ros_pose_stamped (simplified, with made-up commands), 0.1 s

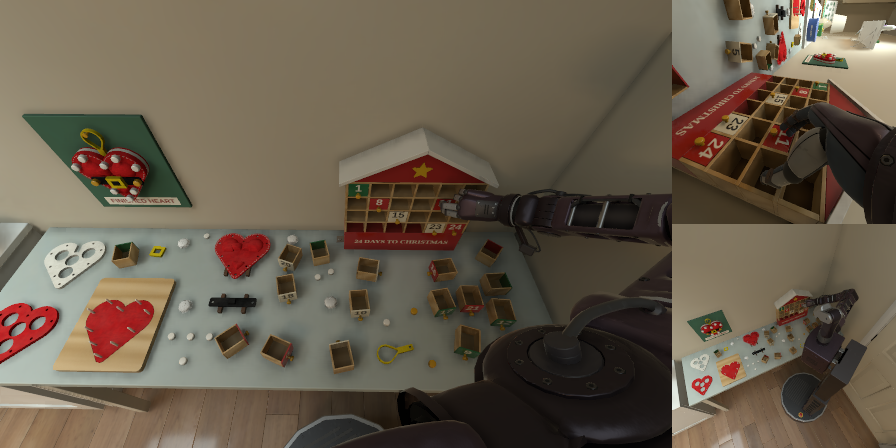R 415 -503 990, 70 -35 -63, 45 89 0, 60, tips 12 3 105, 20 76 106, 6 75 105, -8 34 55, -18 33 50. Base. Head -26 52. Camera 117 -37 1521, 56 -27 -78, -44 -90 0
pose: {position: {x: 0.4147, y: -0.5031, z: 0.9903}, orientation: {x: 0.209, y: 0.878, z: -0.097, w: 0.419}}
gripper: {position: 0.0597}
thumb: {thumb_x: 0.0125, thumb_y: 0.0032, thumb_z: 0.1048}
index: {index_x: 0.0201, index_y: 0.0760, index_z: 0.1057}
middle: {middle_x: 0.0060, middle_y: 0.0749, middle_z: 0.1053}
ring: {ring_x: -0.0084, ring_y: 0.0336, ring_z: 0.0551}
little: {little_x: -0.0182, little_y: 0.0326, little_z: 0.0501}
base: {forward: 0.0000, left: 0.0000, turn_left: 0.000}
head: {pan: -0.451, tilt: 0.902}

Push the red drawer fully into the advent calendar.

pose: {position: {x: 0.4165, y: -0.5037, z: 0.9906}, orientation: {x: 0.210, y: 0.878, z: -0.097, w: 0.419}}
gripper: {position: 0.0599}
thumb: {thumb_x: 0.0124, thumb_y: 0.0033, thumb_z: 0.1048}
index: {index_x: 0.0201, index_y: 0.0759, index_z: 0.1057}
middle: {middle_x: 0.0048, middle_y: 0.0763, middle_z: 0.1056}
ring: {ring_x: -0.0083, ring_y: 0.0337, ring_z: 0.0543}
little: {little_x: -0.0179, little_y: 0.0326, little_z: 0.0501}
base: {forward: 0.0001, left: 0.0001, turn_left: 0.000}
head: {pan: -0.449, tilt: 0.901}
